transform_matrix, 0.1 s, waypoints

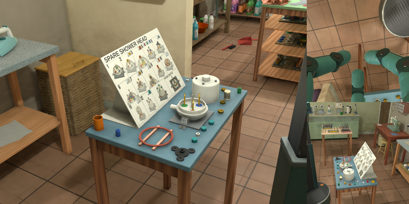R 351 -332 303, 3 2 -100, -37 93 0, 24, tips 0 -20 153, 17 10 152, -17 10 152. Base. Camera -843 401 766, 87 7 -48, 6 -100 -2
matrix: -0.930 -0.365 0.032 0.351 -0.365 0.931 0.017 -0.332 -0.036 0.004 -0.999 0.303; gripper: 0.024; thumb: 0.000 -0.020 0.153; index: 0.017 0.010 0.152; middle: -0.017 0.010 0.152
base: 0.000 0.000 0.000

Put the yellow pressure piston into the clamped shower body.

matrix: -0.927 -0.373 0.031 0.352 -0.373 0.928 0.016 -0.330 -0.035 0.003 -0.999 0.303; thumb: 0.000 -0.021 0.153; index: 0.018 0.010 0.152; middle: -0.018 0.010 0.152
base: 0.007 0.000 -0.006
